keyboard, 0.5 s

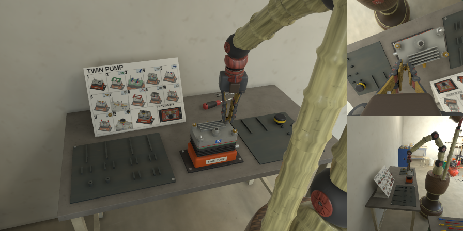R 208 606 839, 0 100 0, -100 0 3, 12. Base. Camera 1582, 0 59 81, 100 0 0

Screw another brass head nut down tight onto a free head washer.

> a2 f2 e6 x3
